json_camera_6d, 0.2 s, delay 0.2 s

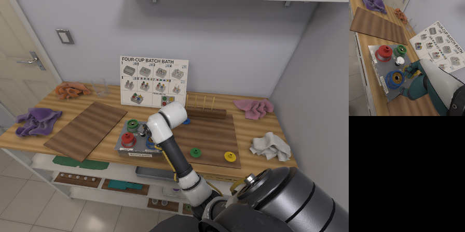R -75 79 698, -2 72 69, -53 -60 61, 33, tips 15 23 124, 24 71 125, 6 71 125, -10 41 66, -22 39 60. Base. Head -37 45. Camera 695, 0 -71 -70
{"arm": {"position": [-0.075, 0.079, 0.698], "rotation": [-0.850, 0.355, -0.389, -0.527, -0.597, 0.605], "gripper": 0.033, "thumb": [0.015, 0.023, 0.124], "index": [0.024, 0.071, 0.125], "middle": [0.006, 0.071, 0.125], "ring": [-0.010, 0.041, 0.066], "little": [-0.022, 0.039, 0.060]}, "base": [0.000, 0.000, 0.000], "head": [-0.648, 0.779]}

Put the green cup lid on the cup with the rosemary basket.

{"arm": {"position": [-0.009, 0.090, 0.703], "rotation": [-0.971, 0.162, -0.177, -0.240, -0.682, 0.691], "gripper": 0.033, "thumb": [0.015, 0.022, 0.124], "index": [0.024, 0.071, 0.125], "middle": [0.006, 0.071, 0.125], "ring": [-0.010, 0.041, 0.066], "little": [-0.021, 0.039, 0.060]}, "base": [0.000, 0.000, 0.000], "head": [-0.647, 0.779]}
